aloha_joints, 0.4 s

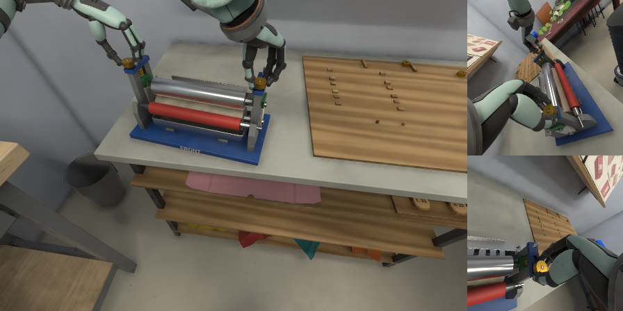R joints 143 32 -109 77 140 -115 160, 593 -49 176, 1 2 -100, 52 -85 -1, 19, tips 10 21 105, 18 54 105, 3 53 105. L joints 103 48 -42 38 151 -127 -22, 665 222 177, -2 -3 -100, -3 100 -3, 19, tips 13 -23 104, 18 -56 105, 3 -55 105. Torso joints 125. Base. Head 0 34. Camera 234 1 401, 62 0 -78, 0 -100 0
[1.794, 0.833, -0.734, 0.659, 2.630, -2.213, -0.386, 0.24, 0.013, -0.023, 0.104, 0.018, -0.056, 0.105, 0.003, -0.055, 0.105, 2.494, 0.565, -1.910, 1.349, 2.449, -2.010, 2.795, 0.24, 0.010, 0.021, 0.105, 0.018, 0.054, 0.105, 0.003, 0.053, 0.105, 0.125, 0.000, 0.000, 0.000, 0.000, 0.601]

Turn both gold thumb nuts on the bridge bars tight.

[1.645, 1.067, -0.758, 1.205, 2.246, -1.671, 0.090, 0.34, 0.013, -0.019, 0.104, 0.018, -0.061, 0.105, 0.003, -0.060, 0.106, 2.353, 0.791, -1.655, 1.616, 2.044, -1.795, 2.289, 0.36, 0.010, 0.016, 0.105, 0.018, 0.061, 0.105, 0.003, 0.061, 0.105, 0.125, 0.000, 0.000, 0.000, 0.001, 0.601]
